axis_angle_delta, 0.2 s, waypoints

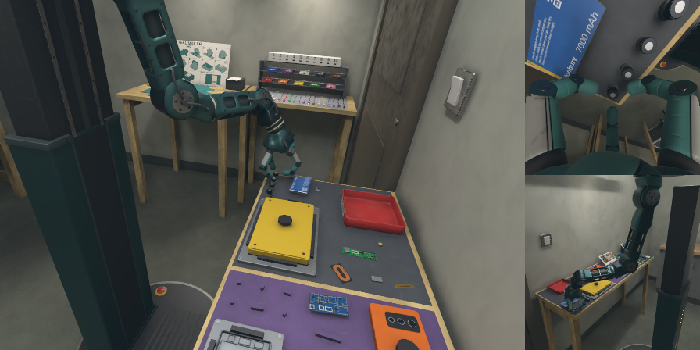R 358 273 857, 0 0 -100, -100 -1 0, 44, tips 0 -31 136, 26 15 137, -26 15 136. Base. Camera 463 -559 1305, -16 86 -48, 98 21 6

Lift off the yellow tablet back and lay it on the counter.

position: 0.3 -1.1 2.5; rotation: -0.45 0.00 -0.89 1.1; gripper: 4.5; thumb: 0.0 0.0 0.0; index: 0.0 0.0 0.0; middle: 0.0 0.0 0.0
base: 0.0 0.0 0.0
